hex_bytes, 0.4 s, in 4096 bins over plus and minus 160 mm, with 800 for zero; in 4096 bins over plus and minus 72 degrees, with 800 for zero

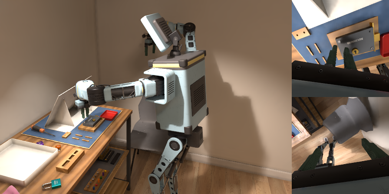R 51 469 2000, 0 100 0, 54 0 84, 110. L -384 773 1410, -1 100 0, 75 1 66, 19. Base. Camera 1728, 1 40 92, 100 -3 0

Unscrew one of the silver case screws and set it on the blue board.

80080080080080080000084C7C988B7FE7FE80FD45800800800
